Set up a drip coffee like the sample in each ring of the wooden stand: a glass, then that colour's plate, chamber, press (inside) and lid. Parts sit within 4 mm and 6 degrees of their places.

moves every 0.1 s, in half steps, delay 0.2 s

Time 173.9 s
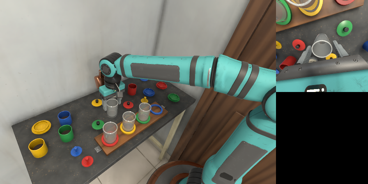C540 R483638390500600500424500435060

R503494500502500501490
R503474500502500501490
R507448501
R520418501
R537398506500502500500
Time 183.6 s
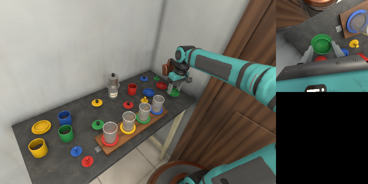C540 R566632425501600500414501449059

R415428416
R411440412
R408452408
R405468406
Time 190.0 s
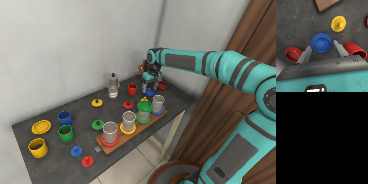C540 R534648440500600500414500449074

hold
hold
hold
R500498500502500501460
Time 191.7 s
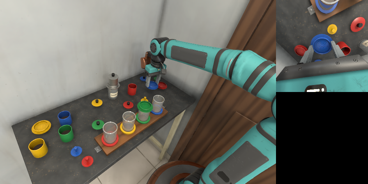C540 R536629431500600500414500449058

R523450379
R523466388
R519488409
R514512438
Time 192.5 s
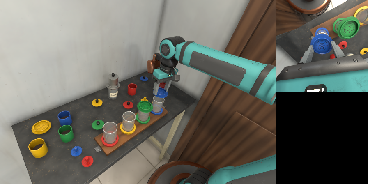C540 R542618401500600500414500449058

hold
hold
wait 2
R501508498
R501518498
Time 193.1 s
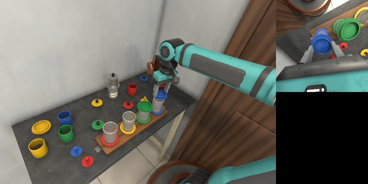C540 R542620401500600500414500449058

R501526498
R501526498
R501522498
R503518499
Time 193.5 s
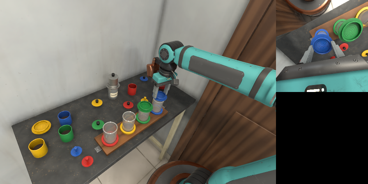C540 R542623401500600500414500449058

R503514499
R501510498
hold
hold
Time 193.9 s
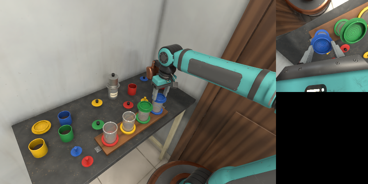C540 R542626401500600500414500449058

hold
R501498498500500500516
hold
hold
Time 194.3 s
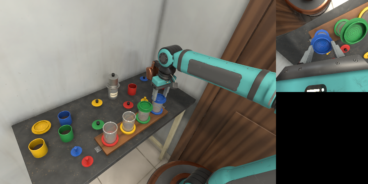C540 R542627401500600500414500449058

hold
R502488501
R502468504
R507458520
R514460546
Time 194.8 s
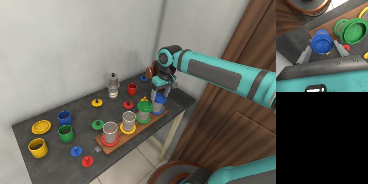C540 R542627401500600500414500449074

R521480578
R526504604
R531524619
R534534626
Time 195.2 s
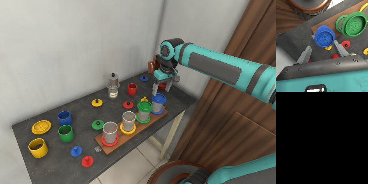C540 R543621407500600500414500449074

R538538628
R537540629
R537542629
R536542631
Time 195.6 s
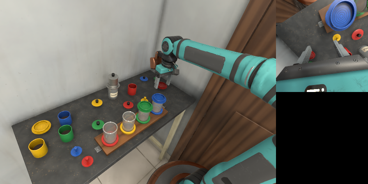C540 R548625427500600499414500449074

R535546625
R531552616
R525558592
R516558559
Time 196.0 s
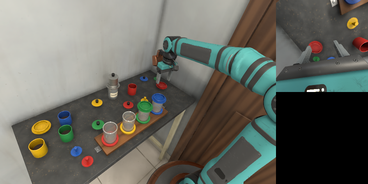C540 R553631446500600499414500449074

R510546529
hold
R501510503
hold
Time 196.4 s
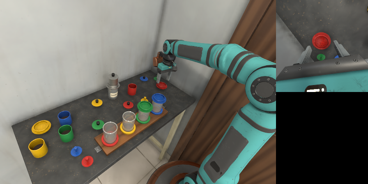C540 R557642460500600499414500449074

hold
hold
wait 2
R499510497
R499522497
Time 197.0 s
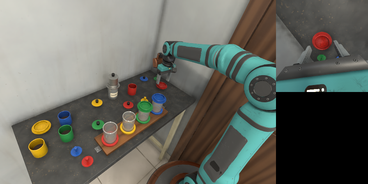C540 R557643461500600500414500449074

R501530498
R501530498
R501522498
R499516497
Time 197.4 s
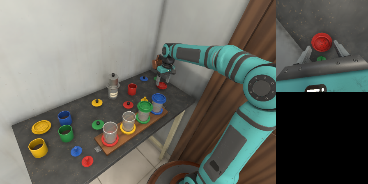C540 R557646461500600500414500449074

hold
hold
hold
R501498498
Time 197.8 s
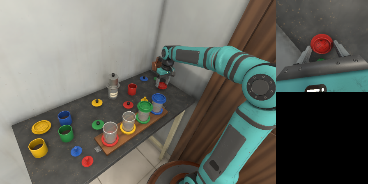C540 R557650461500600500414500449074

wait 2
R501498498500500500460
R501498498500500500460
R501498498500500500460
R499498497502500501490
R499486497502500501490
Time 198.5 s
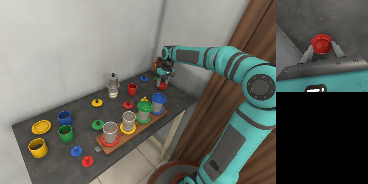C540 R557650461500600500414500449059

R497464493500500500490
R487440478500504500500
R473422456500508500500
R456418430500512500500
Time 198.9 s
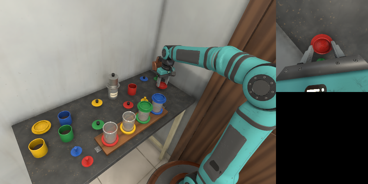C540 R557648461500600500414500449059

R443426410500516500500
R436436396500518500500
R432442392499520502500
R431444391499520502500
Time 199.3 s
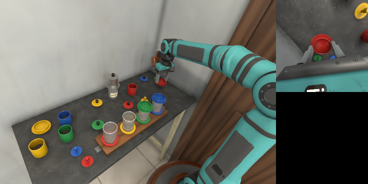C540 R551636452500600500411500454059

R431446390499520502500
R432448389499518502500
R430452387497520501500
R430454388497520501500
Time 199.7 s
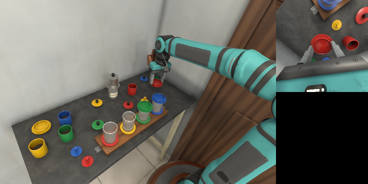C540 R540627434500600501407501464059

R428460386497520501500
R428464385499520502500
R427468384500520500500
R427472382500522500500
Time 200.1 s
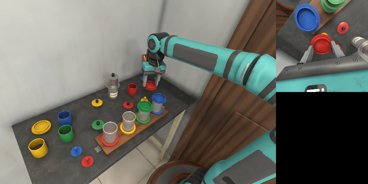C540 R529620416500600500403500474059

R426478383498522502500
R427486382498522502500
R426490383498520502500
R426494381498520502500
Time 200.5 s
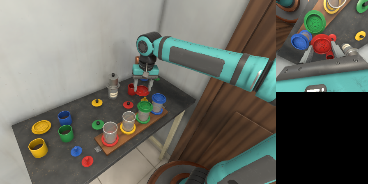C540 R517615398501600501401501486059

R425498382498520502500
R426502380498522502500
R425504380498522500500
R425506383498522500500
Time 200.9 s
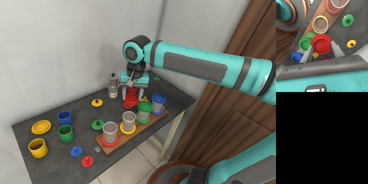C540 R506614381500600501400500496059

R427510387498520500500
R439516404498516502500
R457524428498512502500
R474524455
